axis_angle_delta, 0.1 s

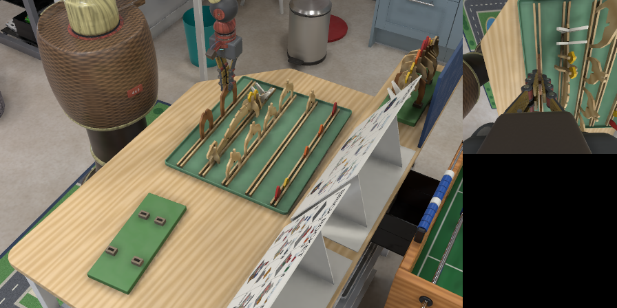R 446 204 119, 0 0 -100, 96 28 0, 5. Base. Camera 1472 -710 1171, -53 47 -71, 69 72 -3

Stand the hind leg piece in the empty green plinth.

position: 0.1 -0.2 3.3; rotation: 0.28 -0.83 0.48 0.1; gripper: 0.0
base: 0.0 0.0 0.0
